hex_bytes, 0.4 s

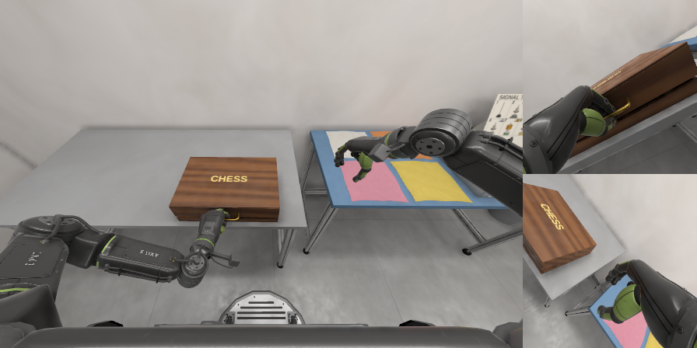R 254 377 345, 0 100 1, -40 -1 92, 51, tips 15 14 124, 24 80 125, 7 80 126, -10 40 66, -21 39 59. L -134 600 298, 12 84 52, -1 53 -85, 0, tips 16 -45 123, 23 -52 125, 6 -48 122, -10 -43 56, -22 -42 51. Base. Head 0 49. Camera 662, 0 75 66, 100 0 0

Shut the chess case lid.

8008008008008008007758008008008008008008008008008008008008008008007F982783A800800800FFF800800800800800800800800800800800800800800800800800800800800
